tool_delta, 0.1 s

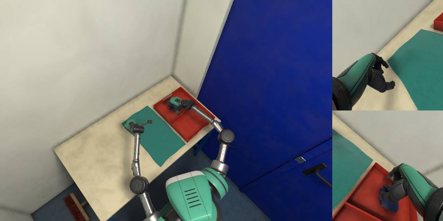R 167 1368 904, -13 98 14, -71 -19 68, 30, tips 15 16 124, 15 78 125, 6 43 74, -10 40 66, -21 39 60. L -116 1375 699, -1 100 2, 56 2 -83, 30, tips 15 -16 124, 15 -78 125, 7 -44 75, -10 -40 66, -21 -39 59. Base. Camera 1481, 8 84 53, 100 -9 0

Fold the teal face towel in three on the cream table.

R546522503508501496499t500501500i500500500m500500500r500500500l501500500 L500500500500500500501t500500500i500500500r500500500l500500500 B500500500
